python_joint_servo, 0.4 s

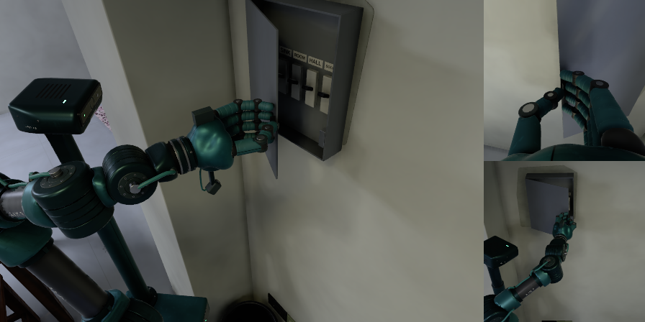R joints 12 -29 109 -47 7 -82, 362 177 1501, 82 58 0, -58 82 0, 1, tips 0 -10 143, 35 1 144, 12 9 147, -12 9 147, -35 2 144. Camera 401 -311 1818, -14 76 -63, 99 13 -7
arm.servo_j([0.203, -0.512, 1.903, -0.826, 0.123, -1.438])
arm.gripper.move(0.001)
arm.move_thumb(0.000, -0.010, 0.143)
arm.move_index(0.035, 0.001, 0.144)
arm.move_middle(0.012, 0.009, 0.147)
arm.move_ring(-0.012, 0.009, 0.147)
arm.move_little(-0.035, 0.002, 0.144)

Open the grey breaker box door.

arm.servo_j([0.377, -0.490, 1.887, -1.049, 0.086, -1.419])
arm.gripper.move(0.005)
arm.move_thumb(0.000, -0.014, 0.144)
arm.move_index(0.035, 0.006, 0.144)
arm.move_middle(0.012, 0.013, 0.146)
arm.move_ring(-0.012, 0.013, 0.147)
arm.move_little(-0.035, 0.007, 0.145)
